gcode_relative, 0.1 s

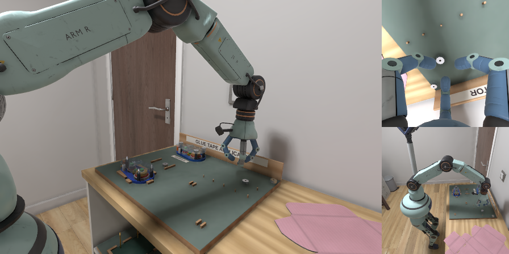R 597 -108 92, -2 2 -100, 82 57 -1, 34, tips 0 -25 132, 21 13 132, -22 13 132. Base. Camera 15 -418 357, 72 66 -23, 68 -73 4

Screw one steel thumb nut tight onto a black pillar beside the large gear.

G91 G1 X2.9 Y-4.7 Z-13.8 A-0.1 B-0.1 C-3.1 S34.5
